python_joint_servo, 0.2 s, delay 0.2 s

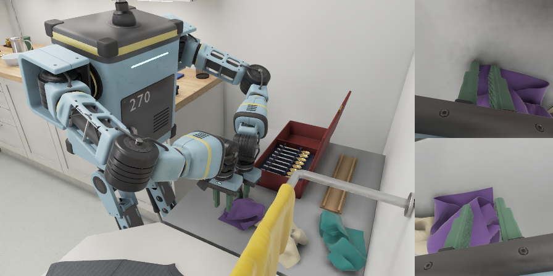R joints 87 20 -107 99 74 -71 -6, 388 -56 63, 1 0 -100, -100 0 -1, 32. L joints 78 21 -103 93 68 -71 -21, 398 72 14, 0 0 -100, 99 -15 0, 14. Torso joints 511. Base. Camera 747 -718 750, -45 73 -50, 86 51 -2
right.servo_j([1.525, 0.349, -1.874, 1.728, 1.299, -1.240, -0.112])
right.gripper.move(0.032)
left.servo_j([1.364, 0.371, -1.798, 1.615, 1.194, -1.246, -0.369])
left.gripper.move(0.014)
torso.move(0.511)
base.move(0.000, 0.000, 0.000)

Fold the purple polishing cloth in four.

right.servo_j([1.527, 0.349, -1.873, 1.729, 1.299, -1.241, -0.111])
left.servo_j([1.361, 0.372, -1.798, 1.612, 1.200, -1.244, -0.376])
left.gripper.move(0.008)
